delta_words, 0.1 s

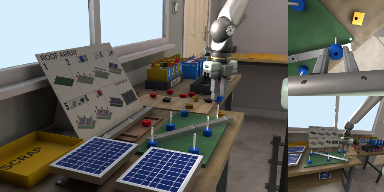R 256 276 1035, 0 100 0, 90 0 44, 26. Base. Camera 1197, 0 26 97, 100 1 0

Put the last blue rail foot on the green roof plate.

R down 8 away 1 close 10 B500500500
